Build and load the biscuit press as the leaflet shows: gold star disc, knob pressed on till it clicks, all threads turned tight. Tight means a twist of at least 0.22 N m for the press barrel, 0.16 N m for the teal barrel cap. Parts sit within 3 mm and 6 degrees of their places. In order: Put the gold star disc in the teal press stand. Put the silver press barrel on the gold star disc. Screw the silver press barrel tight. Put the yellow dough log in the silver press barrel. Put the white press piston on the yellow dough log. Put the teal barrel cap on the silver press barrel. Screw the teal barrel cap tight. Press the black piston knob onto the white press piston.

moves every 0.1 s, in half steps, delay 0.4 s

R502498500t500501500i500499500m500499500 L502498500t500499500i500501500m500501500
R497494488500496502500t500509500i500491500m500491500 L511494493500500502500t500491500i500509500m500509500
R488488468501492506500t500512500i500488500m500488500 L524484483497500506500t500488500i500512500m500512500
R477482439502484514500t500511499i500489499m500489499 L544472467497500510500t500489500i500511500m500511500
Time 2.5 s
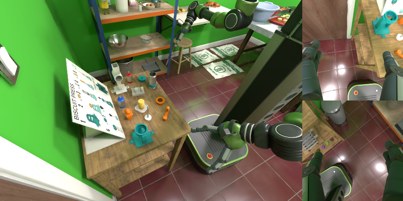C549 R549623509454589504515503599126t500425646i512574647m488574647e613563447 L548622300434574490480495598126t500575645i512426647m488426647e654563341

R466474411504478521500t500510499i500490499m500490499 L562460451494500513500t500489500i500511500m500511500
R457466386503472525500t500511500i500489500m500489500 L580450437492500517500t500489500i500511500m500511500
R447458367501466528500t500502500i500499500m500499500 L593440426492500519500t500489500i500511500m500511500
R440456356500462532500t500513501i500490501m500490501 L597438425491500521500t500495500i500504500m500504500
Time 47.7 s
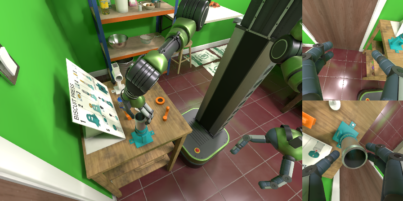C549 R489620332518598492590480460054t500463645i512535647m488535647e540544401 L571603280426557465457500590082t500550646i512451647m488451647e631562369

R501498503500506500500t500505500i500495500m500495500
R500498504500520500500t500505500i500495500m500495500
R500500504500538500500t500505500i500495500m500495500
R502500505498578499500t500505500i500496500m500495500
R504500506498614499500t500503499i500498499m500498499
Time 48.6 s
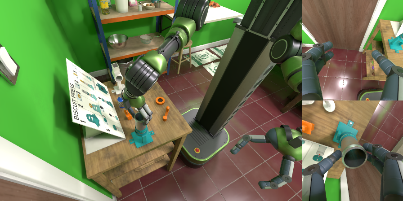C549 R489620332516598487577479440043t500469646i512529647m488529647e539543400 L571603280426557465457500590082t500550646i512451647m488451647e631562369

R507498503500664500500
R507498503501664498500
R506498502501664498500
R504498500499664497500
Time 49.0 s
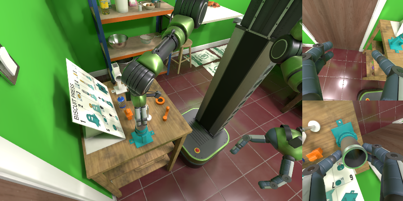C549 R490621332501598478508478403041t500470645i512528646m488529646e537540397 L571603280426557465457500590082t500550646i512451647m488451647e631562369

R504498500499664497500
R504498500498664499500
R503498499498664499500
R502498501498664499500
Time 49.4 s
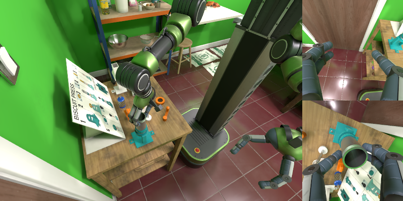C549 R490621332484598485431478431041t500470645i512528646m488529647e534538396 L571603280426557465457500590082t500550646i512451647m488451647e631562369

R500498500498664499500
R500498500498664499500
R499498502498664499500
R499498502497664501500
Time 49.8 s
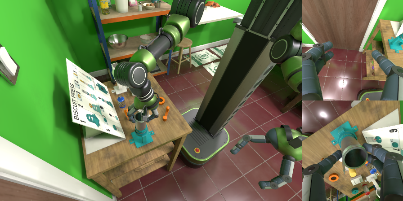C549 R490621331478597503403478510041t500471645i512528646m488529647e534540399 L571603280426557465457500590082t500550646i512451647m488451647e631562369

R499498504497664501500
R499498504497660503500
R500498504497636503500
R500498504497608503500
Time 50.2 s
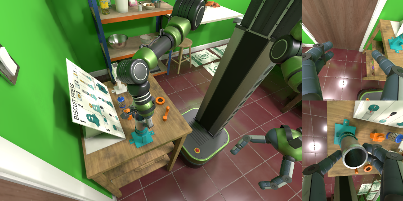C549 R490621331486597517437478575041t500471645i512528646m488529647e537544403 L571603280426557465457500590082t500550646i512451647m488451647e631562369

R503498503497568501500
R503498503499536502500
hold
hold
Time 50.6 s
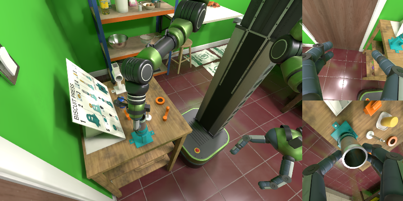C549 R489621331503598521515478597041t500470645i512528646m488528647e540547406 L571603280426557465457500590082t500550646i512451647m488451647e631562369

hold
hold
R501498503500500500500
hold
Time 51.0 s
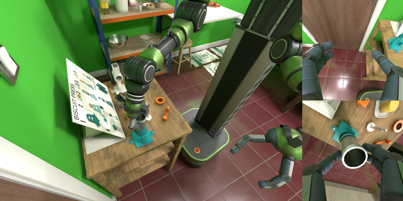C549 R489621331509598518543480588040t500470645i512528646m488528647e541548407 L571603280426557465457500590082t500550646i512451647m488451647e631562369

hold
hold
R504498501502492501500t500511497i500492498m500491498
R506498502504482501500t500505499i500497499m500496499
R507498503504454501500t500499500i500501500m500501500
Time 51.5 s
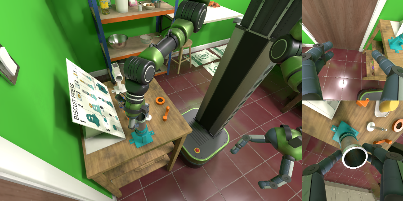C549 R489621331509598518543480588040t500470645i512528646m488528647e541548407 L571603280426557465457500590082t500550646i512451647m488451647e631562369

R507498503504424501500t500498500i500502500m500502500
R507498503502390501500t500497500i500503500m500503500
R507498505500368500500t500497500i500504500m500505500
R505498504500354500500t500495500i500505500m500505500
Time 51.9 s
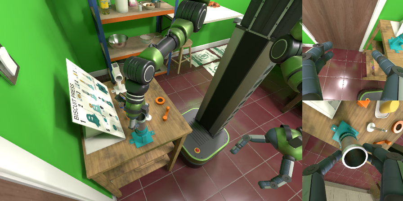C549 R489621331508598518539480590041t500470645i512529646m488529647e541548406 L571603280426557465457500590082t500550646i512451647m488451647e631562369

R505498504498346499500t500496500m500504500
R503498503498344499500t500498500
R503498503499342497500
R505498504501344498500
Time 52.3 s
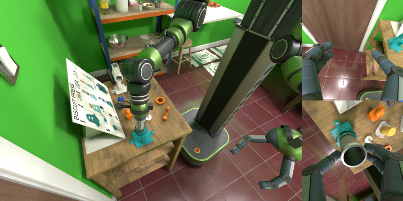C549 R490621331496597522485478596049t500466645i512532647m488532647e539547406 L571603280426557465457500590082t500550646i512451647m488451647e631562369

R505498504501344498500
R504498506501344498500
R502498505501344498500
R502498507501344496500
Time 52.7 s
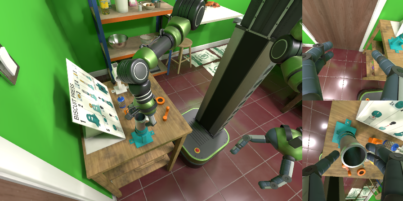C549 R490621332481597512418477553054t500463645i512535646m488535647e537544403 L571603280426557465457500590082t500550646i512451647m488451647e631562369

R502496507503344497500
R502498507503344499500
R502498507503344499500
R500498504503344499500
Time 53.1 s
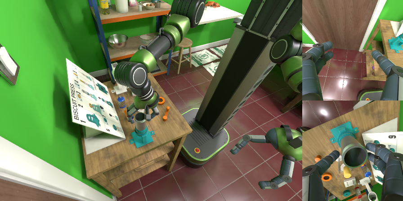C549 R490621332478597494406477475055t500463645i512535646m488535647e534540399 L571603280426557465457500590082t500550646i512451647m488451647e631562369

R498498506503344499500
R496498505503342499500
R496498505504342501500
R499498504504342501500
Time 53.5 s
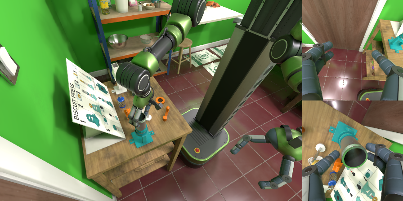C549 R490621332487598482447478418055t500463645i512535646m488535647e534538396 L571603280426557465457500590082t500550646i512451647m488451647e631562369

R499498504504348501500
R499496502502368501500
R499498504501396503500
R499498504501434503500
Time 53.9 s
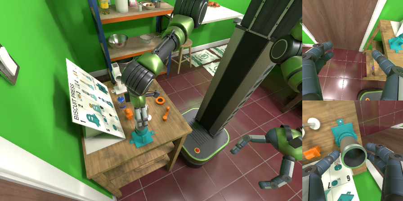C549 R489621332508598480536478409055t500463645i512535646m488535647e537540397 L571603280426557465457500590082t500550646i512451647m488451647e631562369

R499498504499464502500
hold
hold
hold
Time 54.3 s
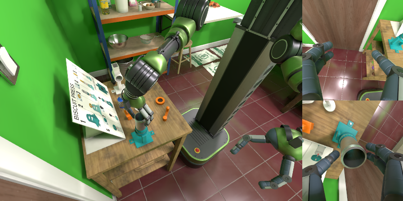C549 R489621332518598490586479452055t500463645i512535646m488535647e539543400 L571603280426557465457500590082t500550646i512451647m488451647e631562369

hold
R501498503500502500500t500504500i500496500m500496500
R501500503500508500500t500505500i500495500m500495500
R501500503500520500500t500505500i500495500m500495500
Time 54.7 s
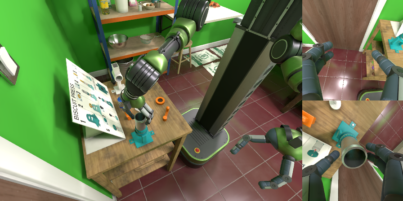C549 R489621332519598492590480462055t500463645i512535646m488535647e540544401 L571603280426557465457500590082t500550646i512451647m488451647e631562369

R503498503500538500500t500505500i500495500m500495500
R503498503500572500500t500501500i500495500m500495500
R504498506500604500500t500505499i500497499m500496499
R506498507500628500500t500513497i500492498m500491498
R506498507500638500500t500521494i500488497m500486496
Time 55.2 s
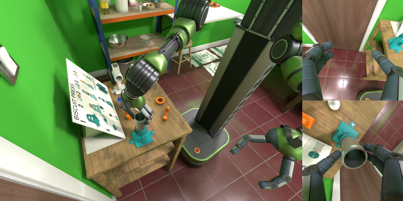C549 R489621332518598491589480458046t500467645i512531647m488531647e540544401 L571603280426557465457500590082t500550646i512451647m488451647e631562369

R506498507500642500500t500520494i500488497
R507498505500644500500t500521493i500486496m500484495
R507498505500646500500t500520494i500485496
R507496503500646500500
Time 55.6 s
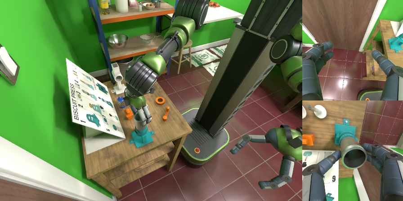C549 R489621332511598482553479418041t500470645i512527646m488528647e538542399 L571603280426557465457500590082t500550646i512451647m488451647e631562369

R506496502500646500500
R506496502501646498500
R506496502498646499500
R504496501498646499500
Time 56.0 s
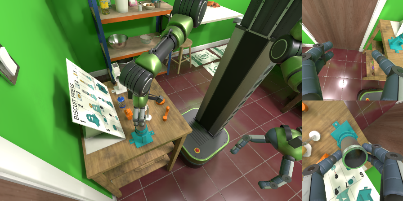C549 R490621332497598479490479403039t500471644i512527646m488528646e536539396 L571603280426557465457500590082t500550646i512451647m488451647e631562369

R504498501498644499500
R504496500498644499500
R502496501498646499500
R502496501498644499500
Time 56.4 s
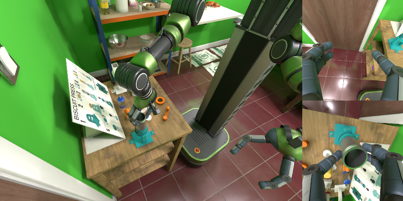C549 R490621332481598489419478446039t500471644i512527646m488528646e534538396 L571603280426557465457500590082t500550646i512451647m488451647e631562369

R502496501498632499500
R502496501498614499500
R504498506498592499500m500481495
R505498508497570501500
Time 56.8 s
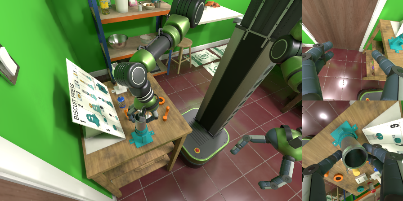C549 R490621331479598505404478518039t500471644i512527646m488529646e534540399 L571603280426557465457500590082t500550646i512451647m488451647e631562369

R507498509499544502500
R509498510
R509498510501512503500t500517495i500487496
hold
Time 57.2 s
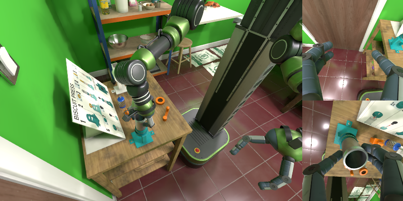C549 R489621330485598515430479568038t500473644i512526646m488531647e536543402 L571604280426558465457500590082t500550646i512451647m488451647e631562369

hold
hold
Rt500513497i500491497m500485496
R509492510t500504499i500497499m500495499
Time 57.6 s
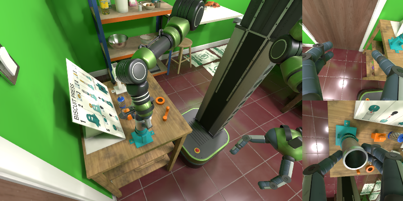C549 R489621330487598516440480577038t500472644i512526646m488530647e537544403 L571604280426557465457500590082t500550646i512451647m488451647e631562369

R511476511t500499500i500501500m500501500
R516458514t500498500i500502500m500502500
R535454526t500498500i500501500m500504500
R553468546t500497500i500501499m500505500
R564498579t500491501i500508500m500507500
R559524612
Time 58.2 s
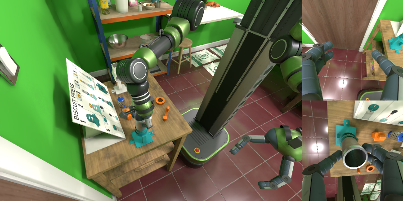C549 R489621331487598516440479578041t500471645i512528646m488531647e537545404 L571604280426557465457500590082t500550646i512451647m488451647e631562369

R539538641499500502500i500506500
R519540656493500508500
R503538657471498527500t500499500
R495536650450498549500t500499500
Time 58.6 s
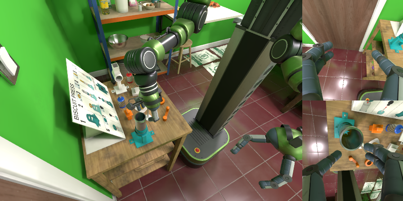C549 R495615335487598516441479578048t500468645i512531646m488535647e544551411 L571603280426557465457500590082t500550646i512451647m488451647e631562369

R491536640433498565500
R489536628429500572500
R487540608434500569500
R486546589443502562500
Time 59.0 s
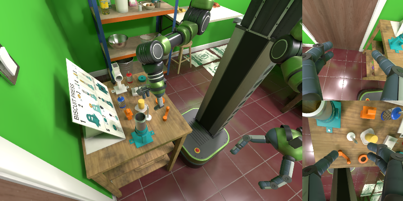C549 R501621358483598512442480579061t500461646i512538647m488539647e556561432 L571603280426557465457500590082t500550646i512451647m488451647e631562369

R485550563453504551500
R485552541463504542500
R487552523474504531500
R489548511483502523500
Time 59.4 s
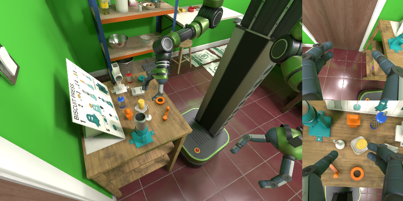C549 R499627377452585477445492583061t500460645i512538647m488539647e581562458 L571603280426557465457500590082t500550646i512451647m488451647e631562369

R493534506489502513500
R497520503
hold
R500502500499500502500
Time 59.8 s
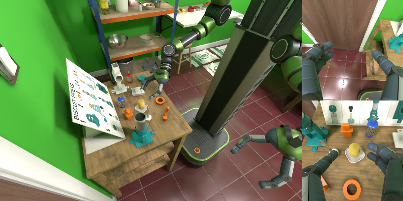C549 R496635384434563460447498585061t500460645i512538647m488539647e590561461 L571603280426557465457500590082t500550646i512451647m488451647e631563369

hold
hold
hold
hold
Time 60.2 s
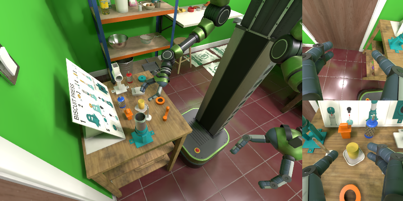C549 R495639385430558458448499586061t500460645i512538647m488539647e589561459 L571603280426557465457500590082t500550646i512451647m488451647e631563369

hold
hold
R501500498
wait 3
R491516495t500503500i500497500m500497500
R481532489498498499500t500505500i500495500m500495500
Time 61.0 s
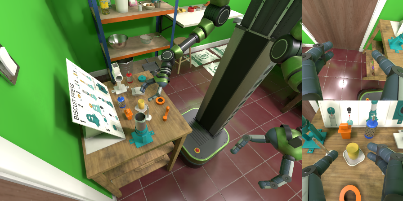C549 R495639385430557458448499586061t500460645i512538647m488539647e588561459 L571603280426557465457500590082t500550646i512451647m488451647e631563369

R474546484t500505500i500495500
R470548483t500505500i500495500m500495500
R475544486t500505500i500495500m500495500
R480536490t500505500i500495500m500494500
R488526493t500505500i500495500m500494500
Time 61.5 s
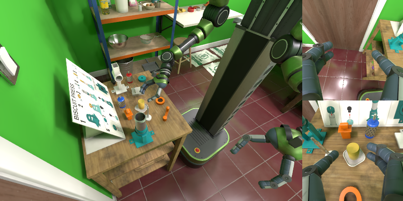C549 R494641384430557458448499585057t500462646i512536647m488537647e586562458 L571603280426557465457500590082t500550646i512451647m488451647e631563369

R493518495t500505500i500495500m500494500
Rt500505500i500495500m500494500
Rt500505500i500495500m500494500
Rt500505500i500495500m500494500
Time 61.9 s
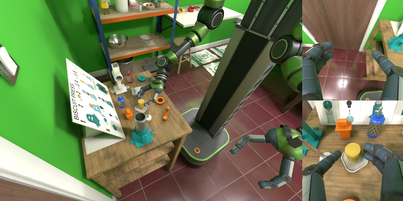C549 R490648381430557457447500585047t500468646i512531647m488532647e578563454 L571603280426557465457500590082t500550646i512451647m488451647e631563369

Rt500502499i500499499m500498499
Rt500503499i500498499m500497499
hold
Rt500504499i500497500m500496499
